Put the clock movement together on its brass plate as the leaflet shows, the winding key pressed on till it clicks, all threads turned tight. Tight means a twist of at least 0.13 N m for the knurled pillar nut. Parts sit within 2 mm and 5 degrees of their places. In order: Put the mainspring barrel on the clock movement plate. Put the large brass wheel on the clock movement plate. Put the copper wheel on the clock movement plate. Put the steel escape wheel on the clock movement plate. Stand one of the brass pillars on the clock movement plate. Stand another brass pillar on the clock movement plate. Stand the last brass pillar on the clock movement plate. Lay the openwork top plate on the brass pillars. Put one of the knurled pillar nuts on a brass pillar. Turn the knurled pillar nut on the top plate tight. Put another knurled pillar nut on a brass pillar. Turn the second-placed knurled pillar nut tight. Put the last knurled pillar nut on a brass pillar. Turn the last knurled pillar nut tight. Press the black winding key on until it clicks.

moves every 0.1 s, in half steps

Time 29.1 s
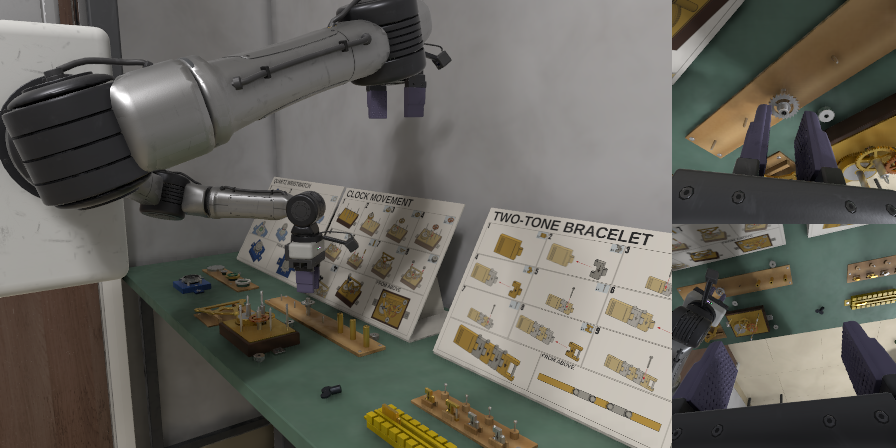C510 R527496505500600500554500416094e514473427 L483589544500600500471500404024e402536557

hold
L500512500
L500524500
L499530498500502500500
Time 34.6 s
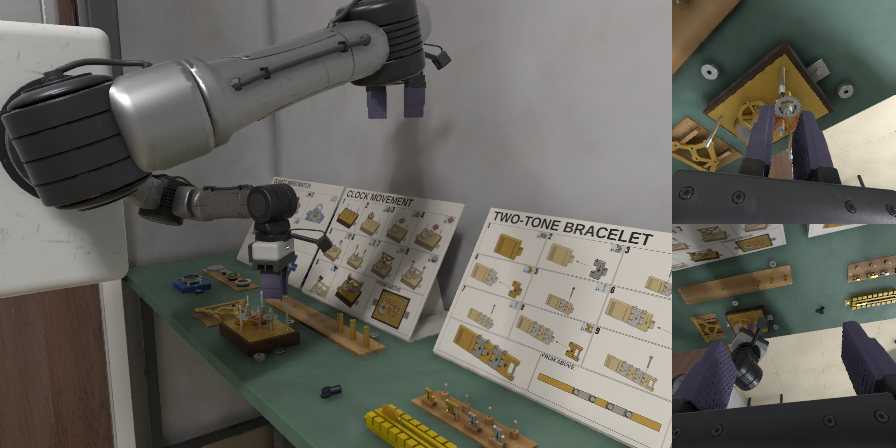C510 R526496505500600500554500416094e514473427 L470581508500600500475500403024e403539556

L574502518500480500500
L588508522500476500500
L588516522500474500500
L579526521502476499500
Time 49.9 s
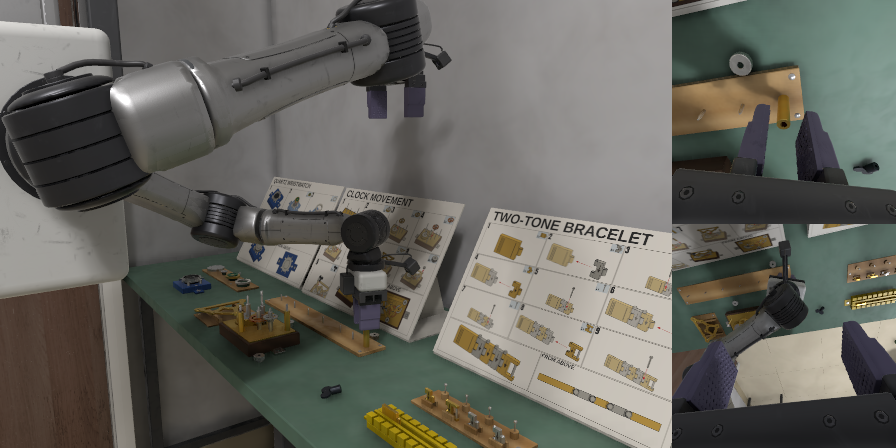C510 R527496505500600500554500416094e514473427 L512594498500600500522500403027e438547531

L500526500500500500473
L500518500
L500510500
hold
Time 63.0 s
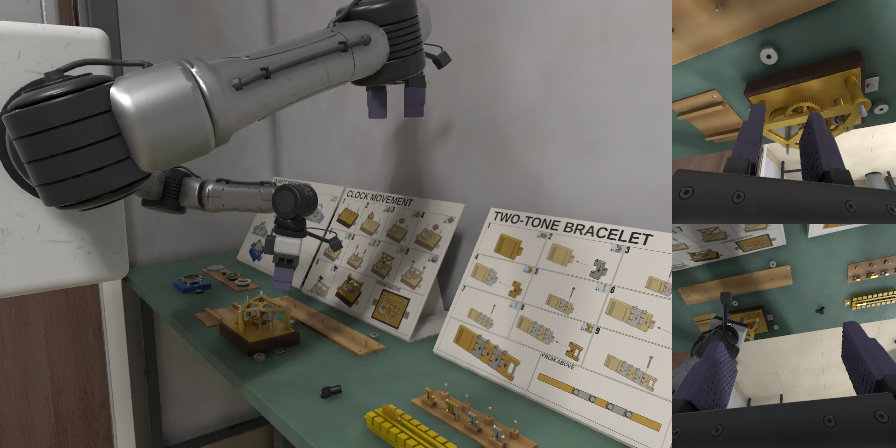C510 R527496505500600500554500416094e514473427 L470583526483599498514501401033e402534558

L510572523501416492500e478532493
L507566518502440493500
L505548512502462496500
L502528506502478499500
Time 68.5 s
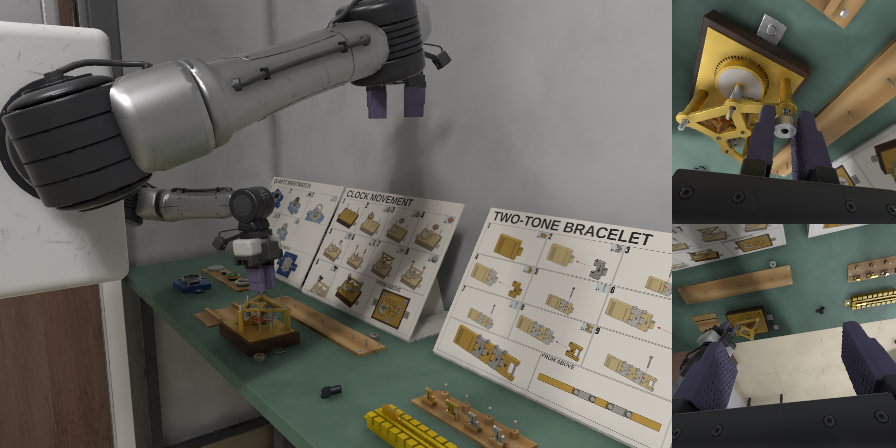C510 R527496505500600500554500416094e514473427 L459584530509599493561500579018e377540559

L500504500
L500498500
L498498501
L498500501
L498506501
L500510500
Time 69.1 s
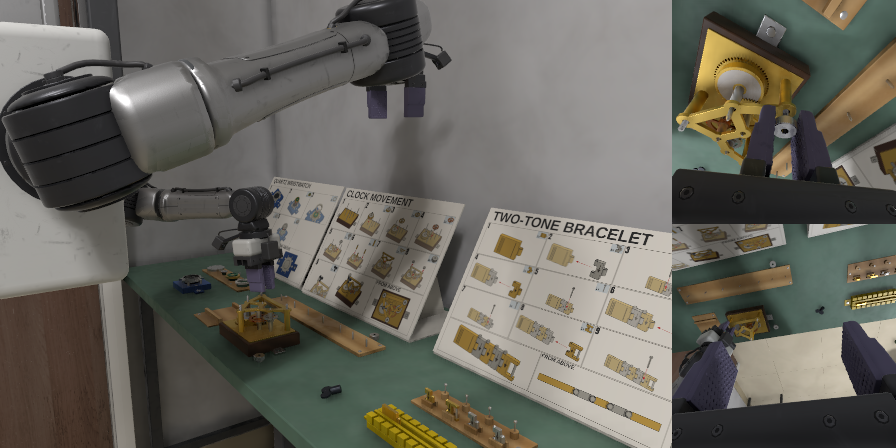C510 R527496505500600500554500416094e514473427 L459585530509599493561500579018e377540559

hold
hold
hold
L500500500500500500510
hold
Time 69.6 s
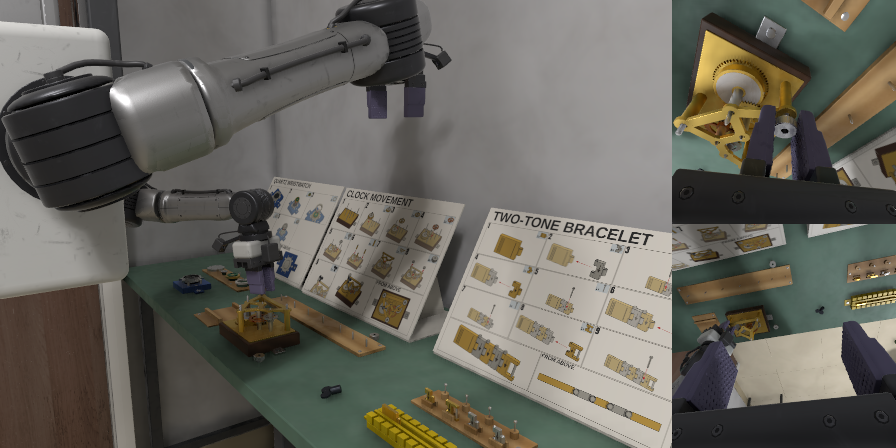C510 R527496505500600500554500416094e514473427 L459586530509599493561500579018e377540559

hold
hold
hold
hold
hold
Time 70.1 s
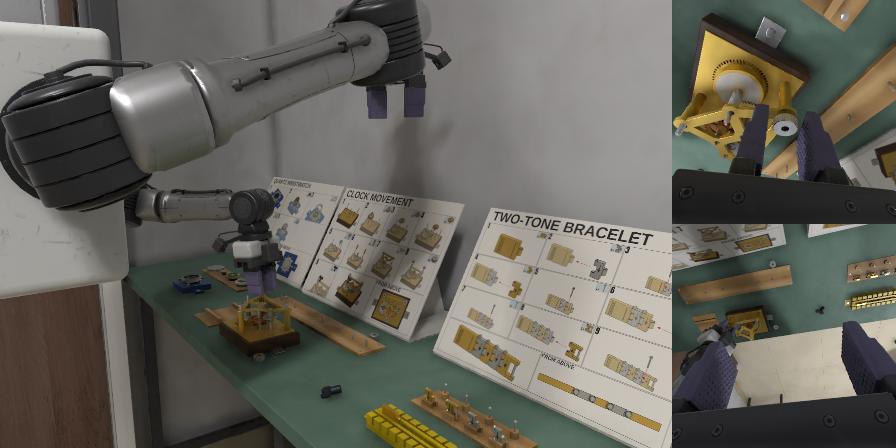C510 R527496505500600500554500416094e514473427 L459586530509599493561500579028e377540559

L498502501504500505500
L497502503509500511500
L497502503511500512500
L500502503509500511500
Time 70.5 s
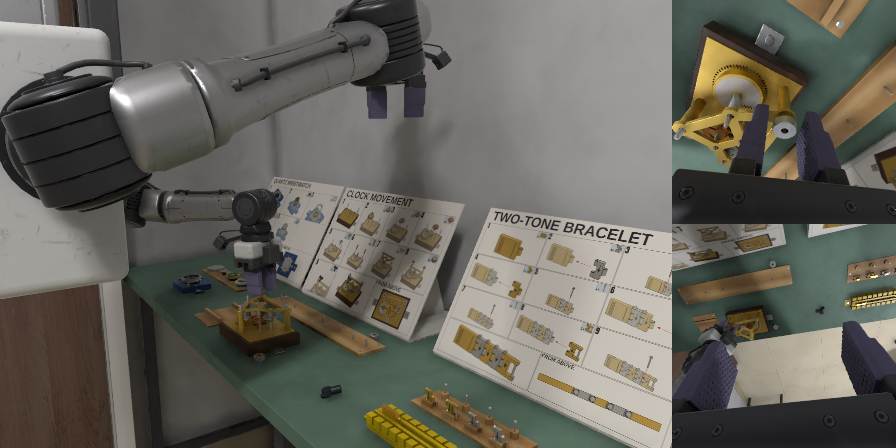C510 R527496504500600500554500416094e514473427 L459586531504600498561500579028e380540559

L498502501505500509500
hold
hold
L500500500500500500472
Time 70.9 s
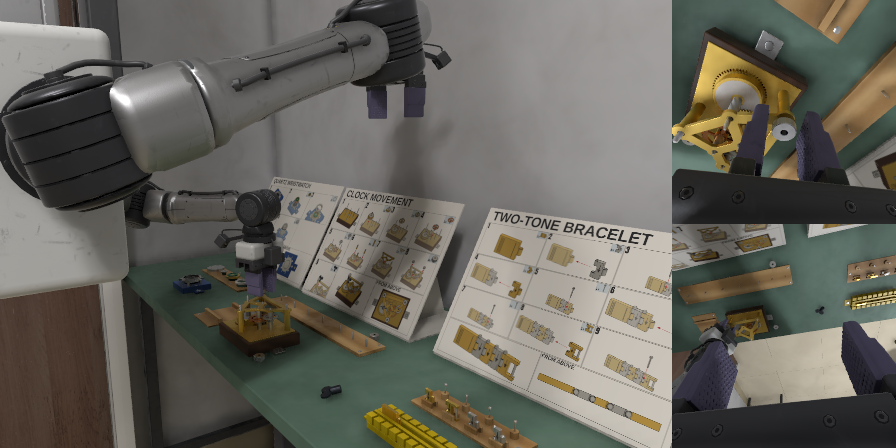C510 R527496505500600500554500416094e514473427 L458586531500600500561500579028e382541559

hold
hold
hold
hold
hold
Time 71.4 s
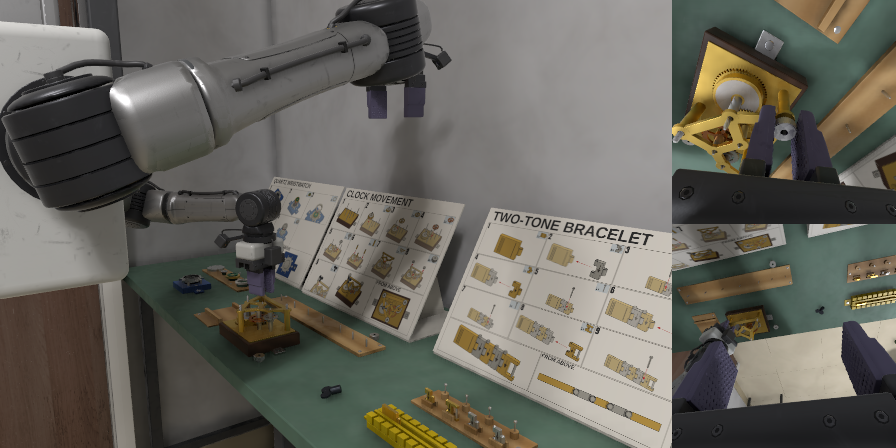C510 R527496505500600500554500416094e514473427 L458586531500600500561500579018e382541559

hold
hold
L500502500500550500500
L500504500500600500500
L500504500500620500500
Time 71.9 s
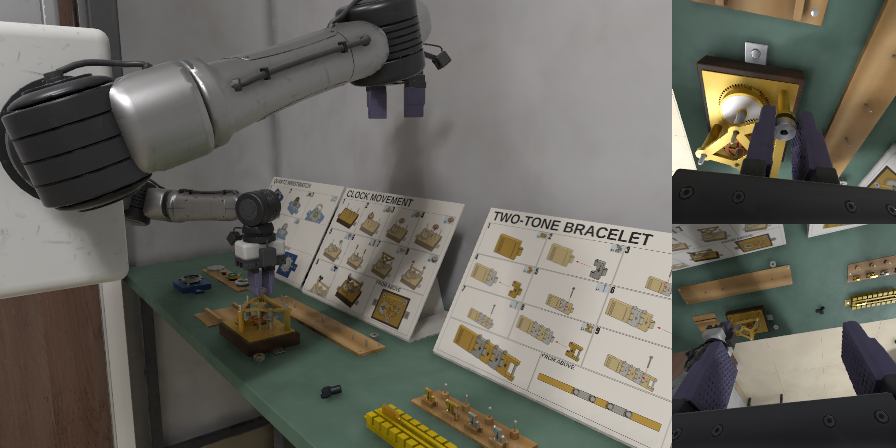C510 R527496505500600500554500416094e514473427 L458586531500600500590500543018e382539559

L500504500500620500500e502478509
L500504500500622500500
L501504502500622500500
L501504502500622500500
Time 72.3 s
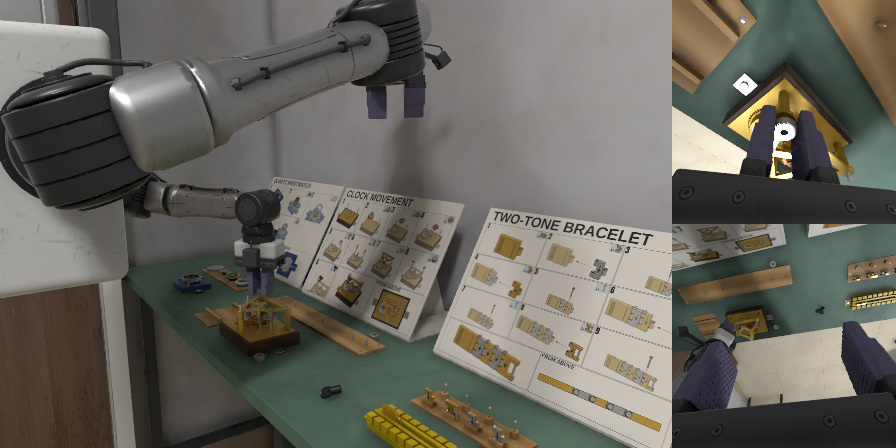C510 R526496505500600500554500416094e514473427 L458586531500600500590500457018e383535561

L501504502500622500500
L501504502500622500500e504480507
L501504502500622500500
L503504500500622500500
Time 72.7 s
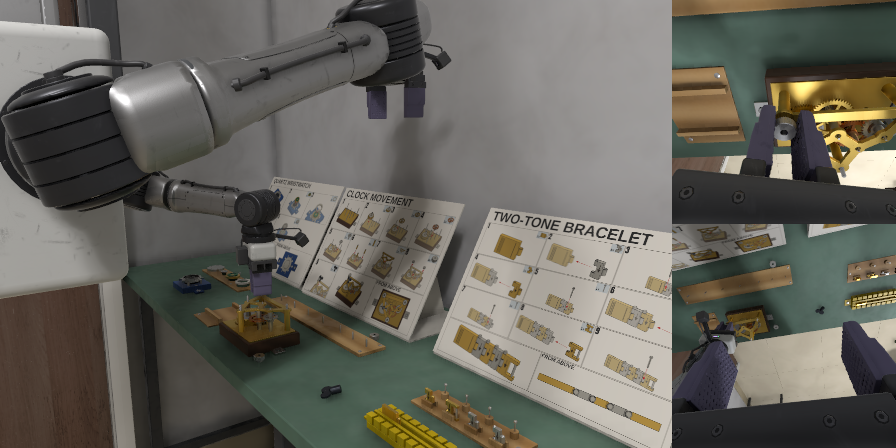C510 R526496505500600500554500416094e514473427 L458586531500600500522500402018e383531562

L503504500500622500500
L503504500500622500500
L503504500500622500500e507482505
L502504499500622500500
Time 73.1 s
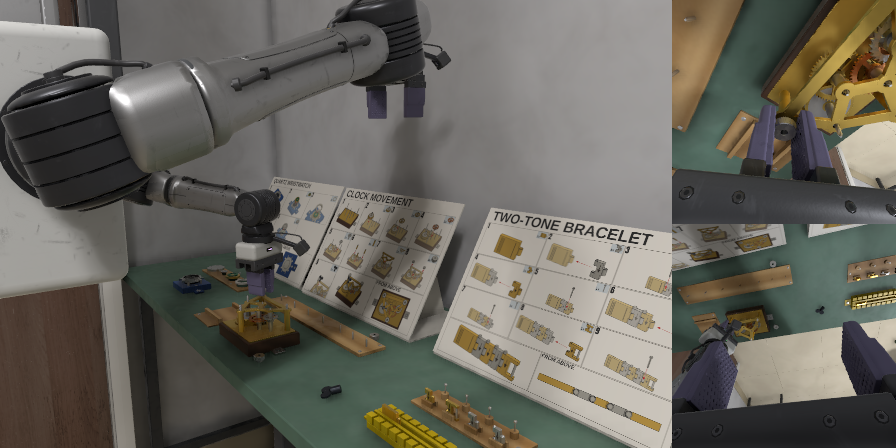C510 R526496505500600500554500416094e514473427 L458586531500600500437500422018e384528563

L502504499500622500500
L502504499500622500500
L502504499500622500500
L502504499500622500500
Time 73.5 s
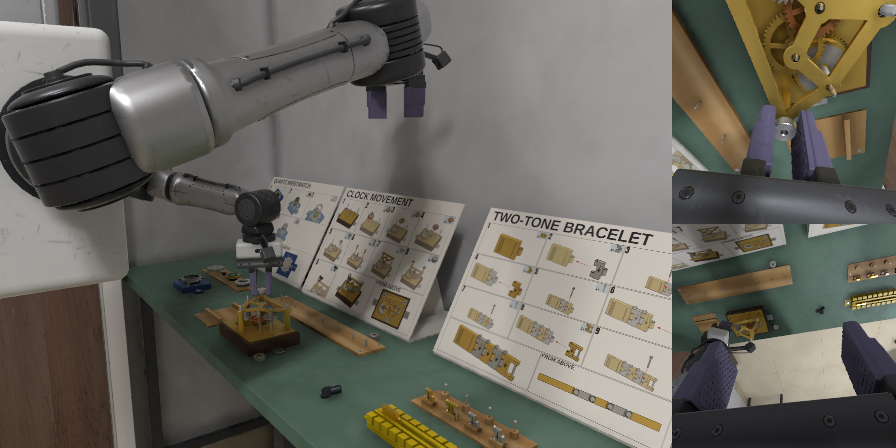C510 R527496505500600500554500416094e514473427 L458586531500600500401500489018e385526564

L502504499500622500500e508484503
L502504499500622500500
L500504497500622500500
L500504497500622500500
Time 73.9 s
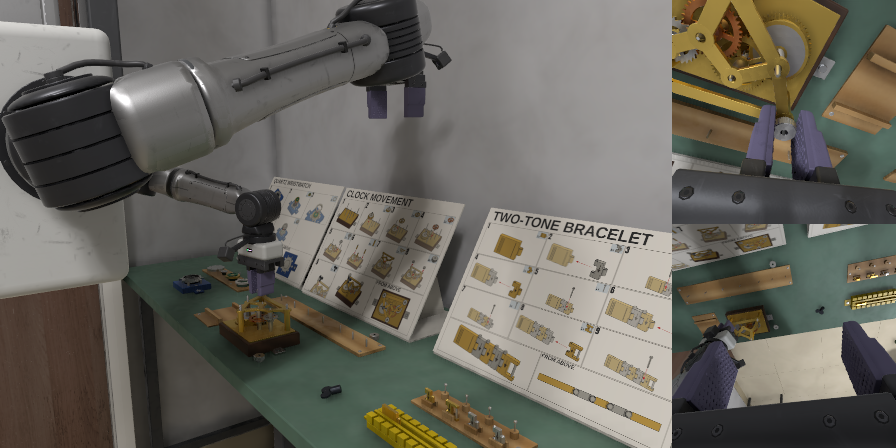C510 R527496505500600500554500416094e514473427 L458586531500600500429500571018e386523564

L499504498500622500510
L499504498500622500508e507484502
L500504500500614500500
L500504500500572500500
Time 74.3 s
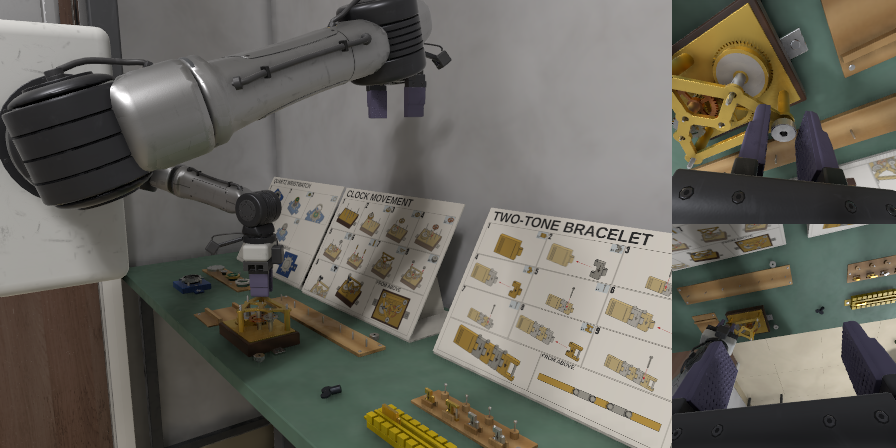C510 R527496505500600500554500416094e514472427 L458587531500600500516500599026e387520565

L499502498500526500500
hold
L500500500500500500500
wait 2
L500500500500452500500
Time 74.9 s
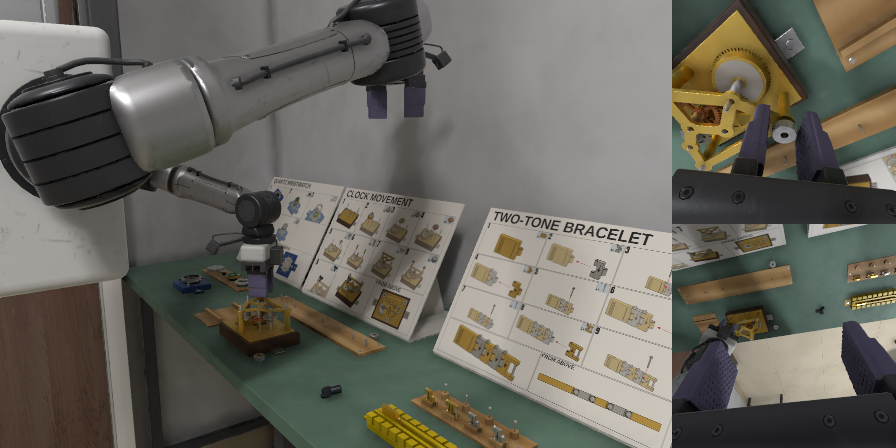C510 R527496505500600500554500416094e514473427 L458587531500600500521500598026e387520565

L500498500500402500500
L500500500500382500500
L500500500500380500500e499508498
L500500500500380500500
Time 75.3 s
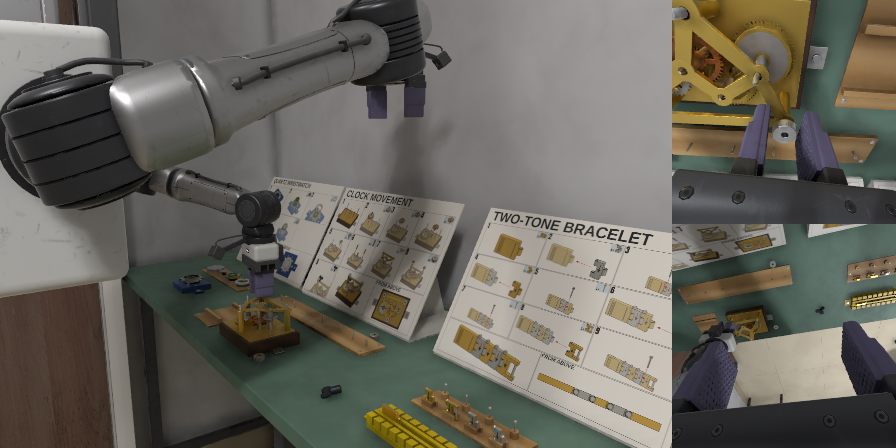C510 R527496505500600500554500416094e514473427 L458587531500600500455500589026e386522565

L500498500500380500500
L500500500500380500500
L500500500500380500500
L500500500500380500500
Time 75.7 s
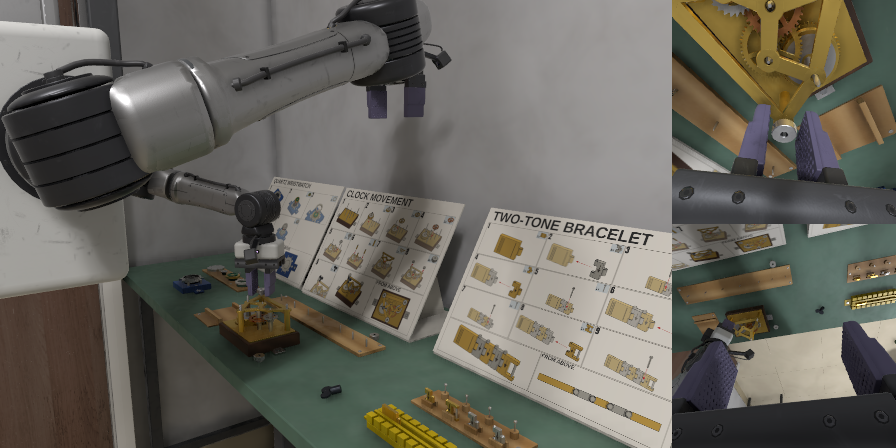C510 R527496505500600500554500416094e514473427 L458587531500600500401500511026e385525564

L500500500500382500500e502510496
L500500500500382500500
L500500500500380500500
L500500500498380501500
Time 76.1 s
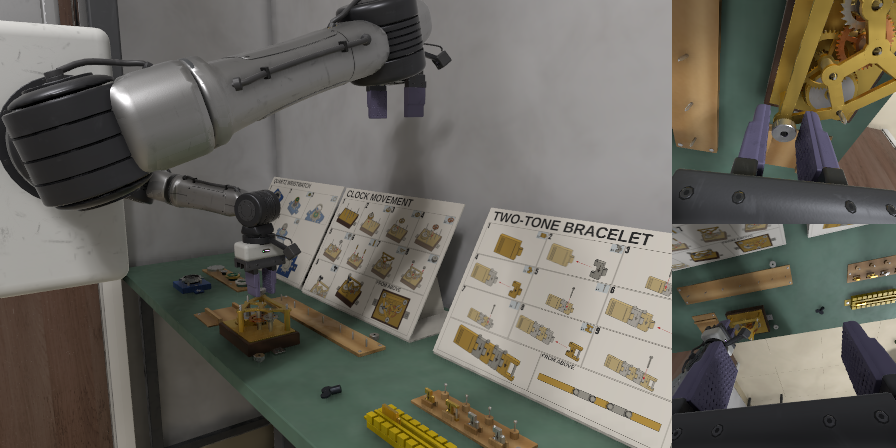C510 R527496505500600500554500416094e514473427 L458587531501600500421500439026e384528563

L502500499500382500500
L501500502500380500500e502510496
L500500500500380500500
L500500500500380500500
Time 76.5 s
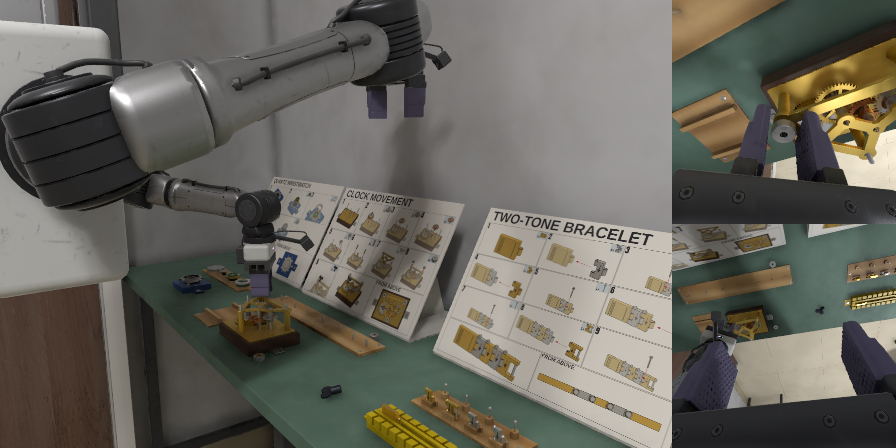C510 R527496504500600500554500416094e514473427 L459587531500600500497500400026e384531562

L499500498500380500500
L500500500500380500500
L500500500500382500500e496514495
L500500500500382500500
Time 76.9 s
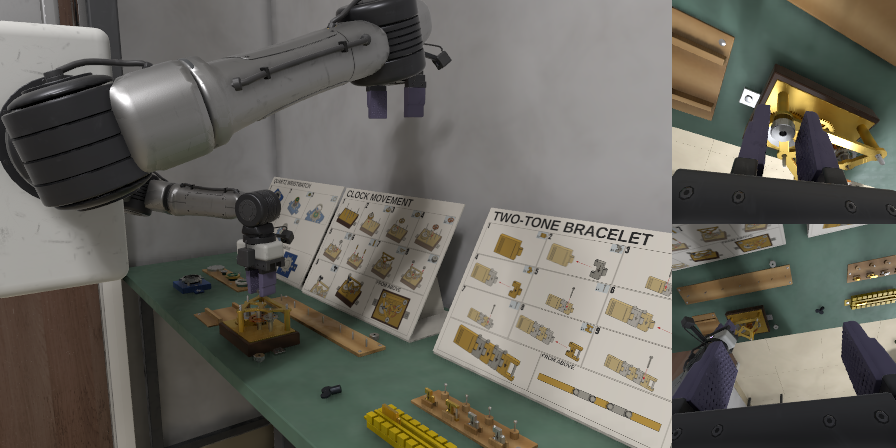C510 R527496505500600500554500416094e514473427 L458586531500600500582500442026e383534561

L500500500500380500500
L500500500500380500500e496514495
L500500500500380500474
L500498500500380500500
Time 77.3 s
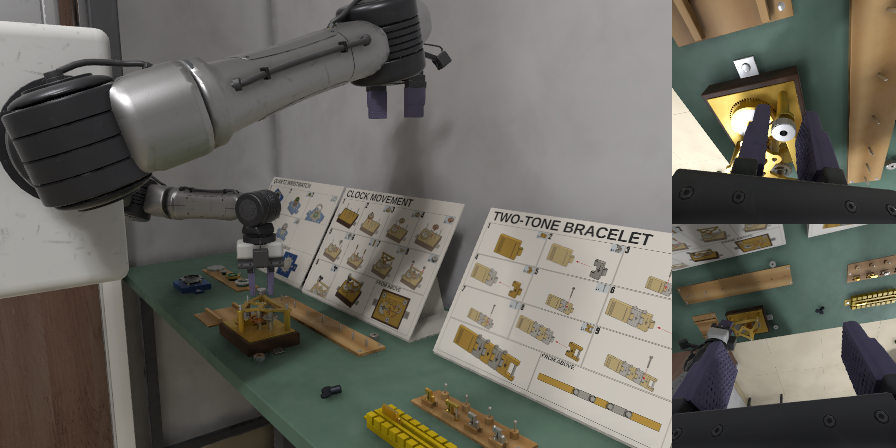C510 R527496505500600500554500416094e514473427 L458586531500600500596500527026e382538560

L500500500500390500500
L500500500500430500500
L500500500500474500500
hold
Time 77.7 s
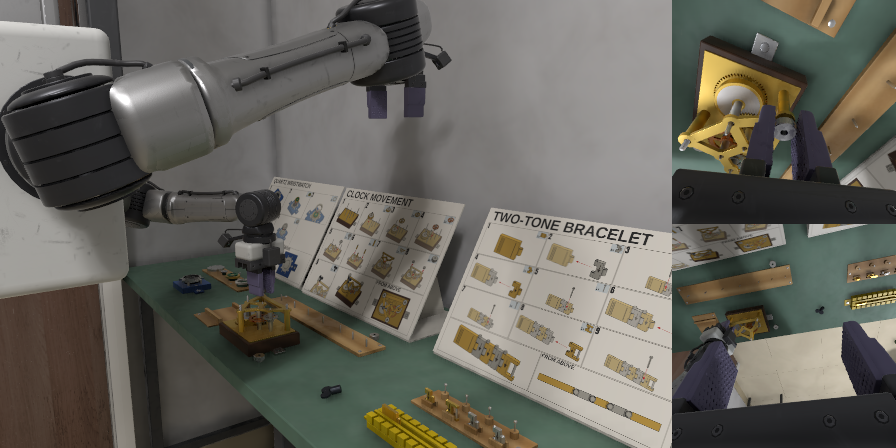C510 R527496505500600500554500416094e514473427 L458586531500600500569500572018e382541559

hold
hold
L500500500500500500500
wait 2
L500500500500550500500e502486506
L500500500500600500500
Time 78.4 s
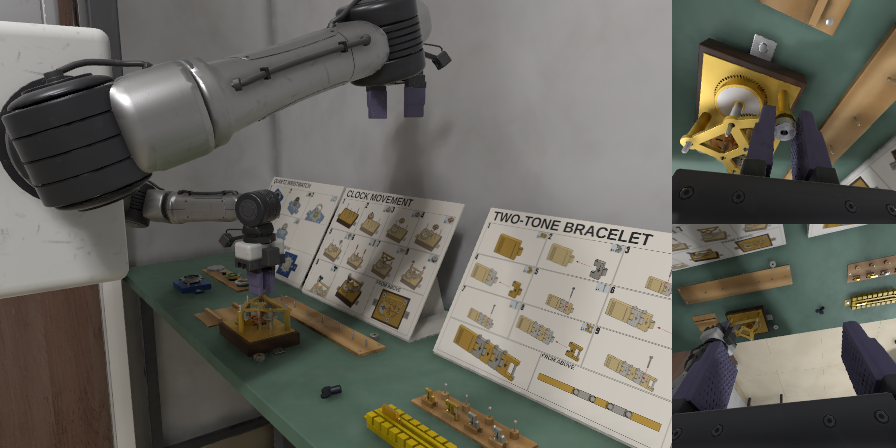C510 R527496505500600500554500416094e514473427 L458586531500600500578500562018e382540559

L500500500500620500500
L500500500500620500500
L501500502500622500500e507478508
L501500502500622500500
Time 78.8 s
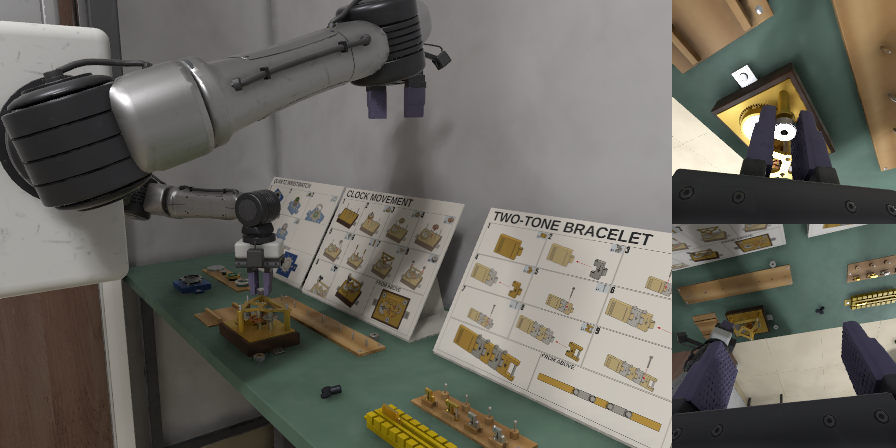C510 R526496505500600500554500416094e514473427 L458586531500600500598500478018e382535561

L501500502500622500500
L501500502500622500500
L501500502500622500500
L503500500500622500500e504480507
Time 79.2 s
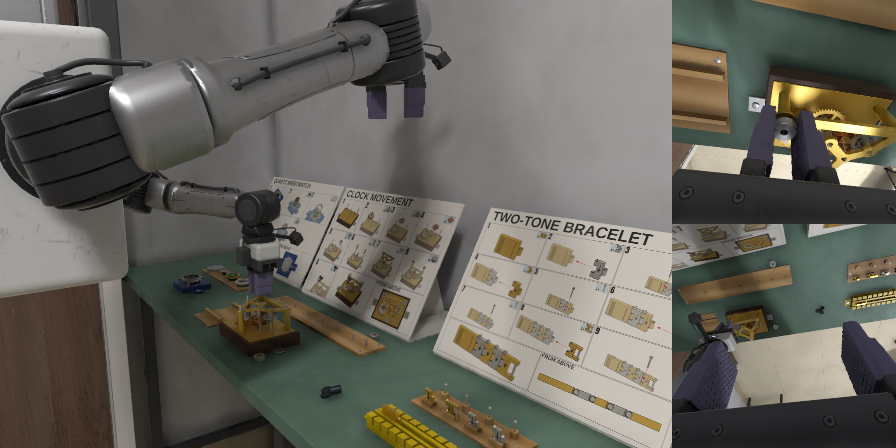C510 R526496505500600500554500416094e514473427 L458586531500600500544500410018e383532562

L503500500500622500500
L503500500500622500500
L503500500499622498500
L502500499499622498500
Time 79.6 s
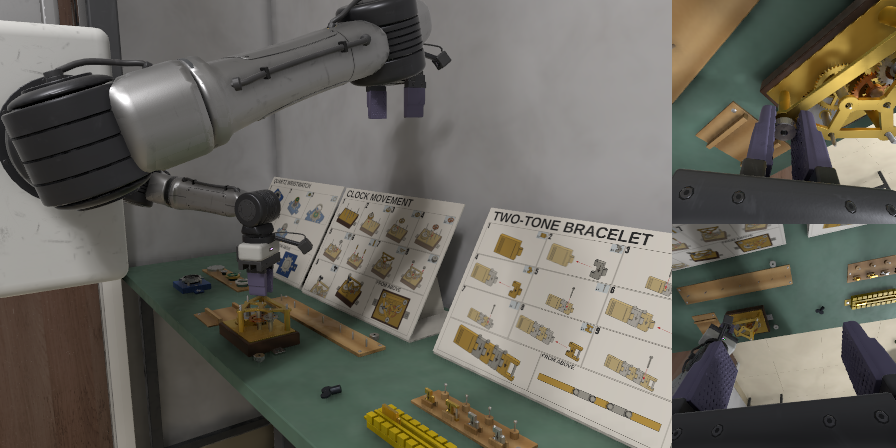C510 R526496505500600500554500416094e514473427 L458586531500600500457500410018e384529563

L502500499500620500500
L502500499500622500500e507482505
L502500499500622500500
L502500499500622500500
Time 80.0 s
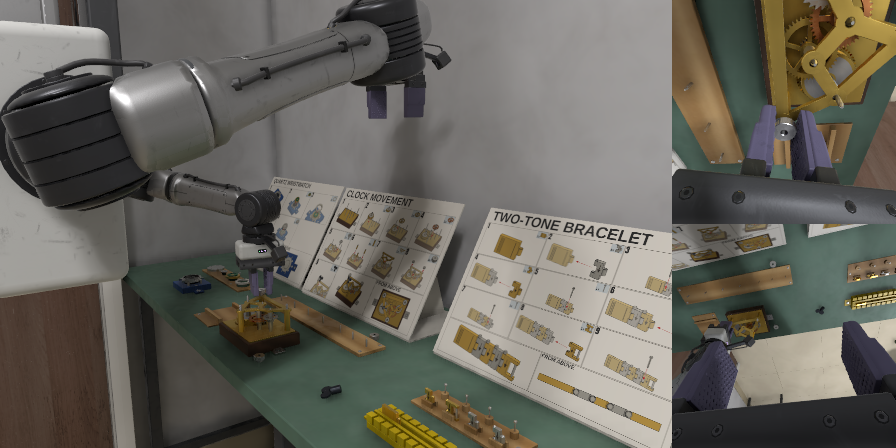C510 R527496505500600500554500416094e514473427 L458586531500600500406500466018e385526564

L502500499500622500500
L502500499500622500500
L502500499500622500500e508482503
L500500497500622500500
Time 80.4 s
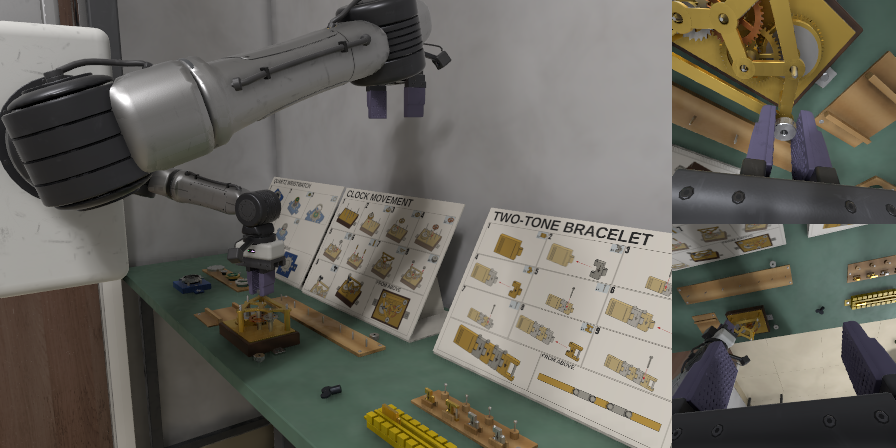C510 R527496505500600500554500416094e514473427 L458586531500600500415500553018e386523564

L499500498500622500500
L499500498500622500510
L499500498500620500508
L500500500500612500500
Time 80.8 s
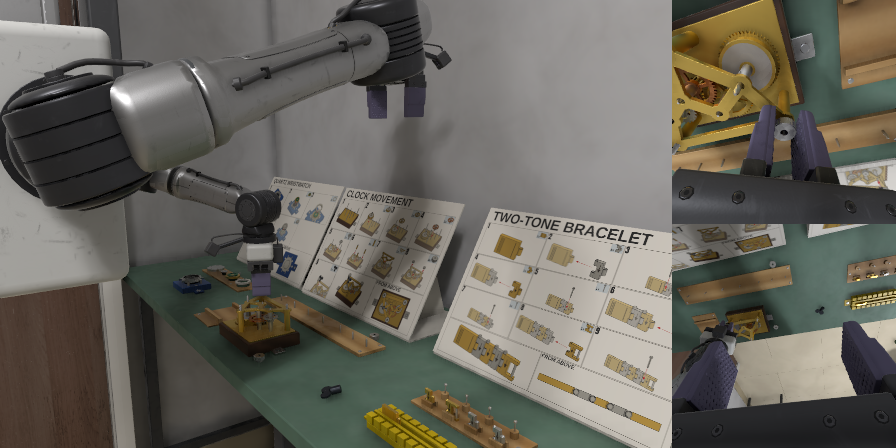C510 R527496505500600500554500416094e514473427 L458586531500600500499500600018e387521565

L500500500500572500500
L500500500500528500500
hold
hold
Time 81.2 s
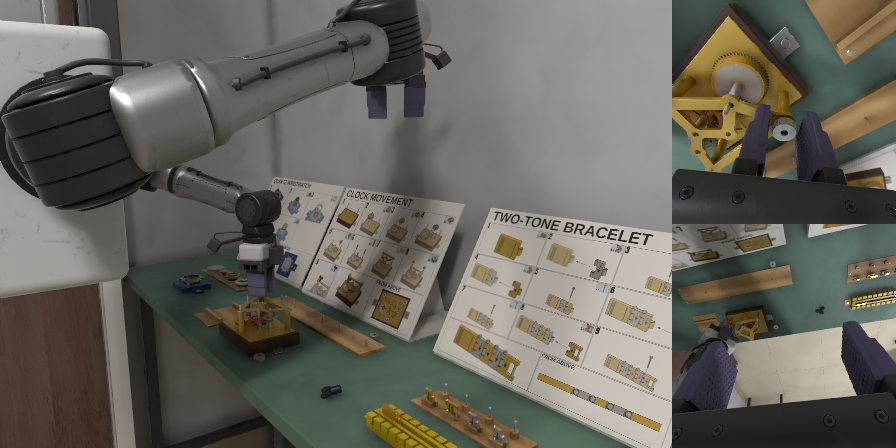C510 R527496505500600500554500416094e514473427 L458587531500600500531500595026e387520565

hold
hold
L500500500500450500500e500500500
L500500500500400500500
L500500500500380500500
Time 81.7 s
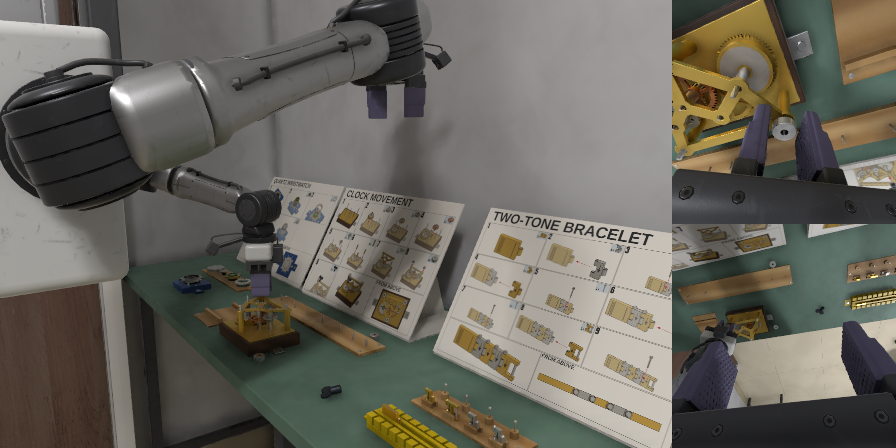C510 R527496505500600500554500416094e514473427 L458586531500600500485500599026e387520565

L500500500500378500500
L500500500500378500500
L500500500500378500500e499506498
L500500500500378500500
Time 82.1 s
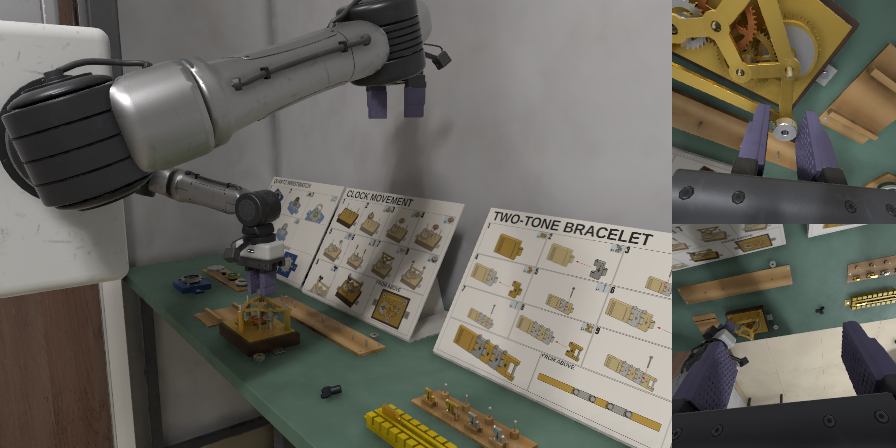C510 R527496504500600500554500416094e514473427 L458586531500600500413500550026e386523564

L500500500500378500500
L500500500500378500500
L500500500500378500500
L500500500500378500500
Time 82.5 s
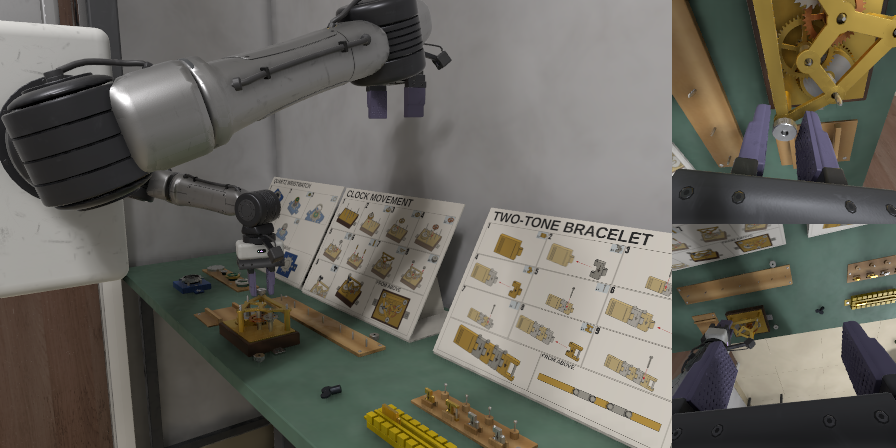C510 R527496505500600500554500416094e514473427 L458586531501600500407500463026e385526564

L500500500500380500500e497510497
L500500500500380500500
L500500500500378500500
L500502500498378501500
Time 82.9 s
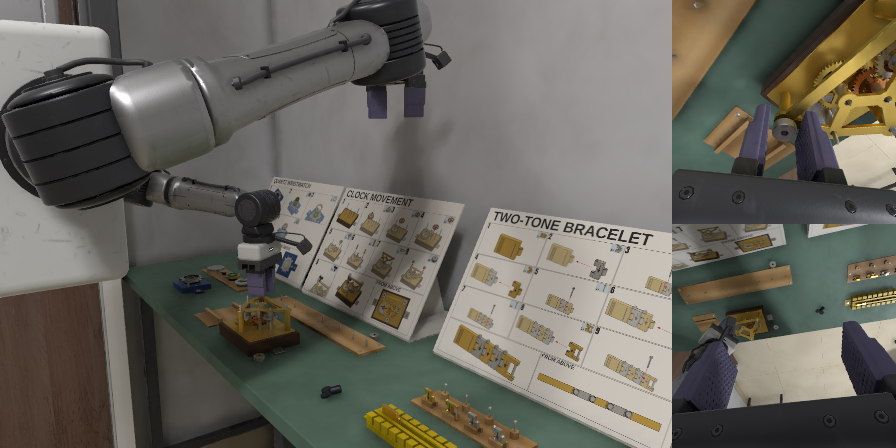C510 R527496505500600500554500416094e514473427 L458586531500600500471500404026e384529563

L500500500498378501500
L500500500500378500500e497510497
L500500500500378500500
L500500500500378500500
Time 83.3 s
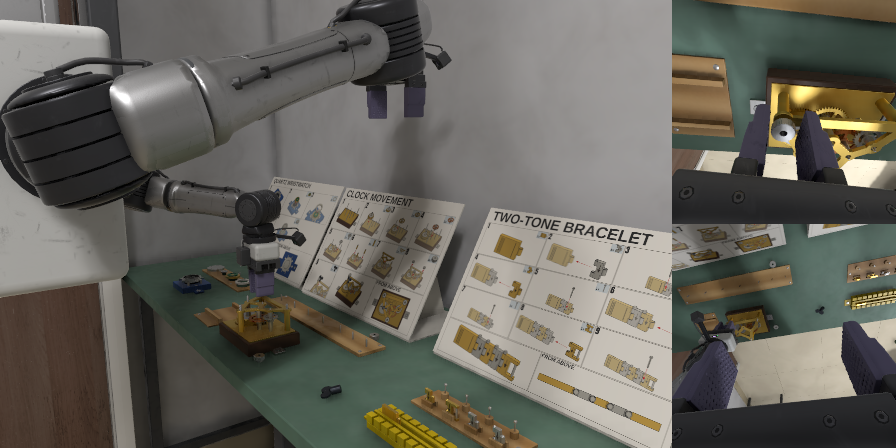C510 R527496505500600500554500416094e514473427 L458586531500600500556500417026e383532562

L500500500500378500500
L500500500500378500500
L500500500500378500500e499512496
L500500500500378500500
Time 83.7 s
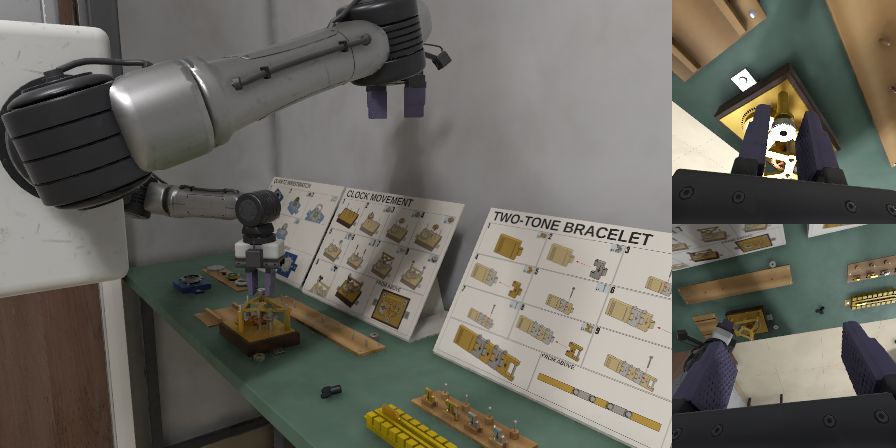C510 R527496504500600500554500416094e514473427 L458586531500600500600500493026e382536561

L500500500500380500474
L499502498500380500500
L499500498500386500500
L500500500500428500500
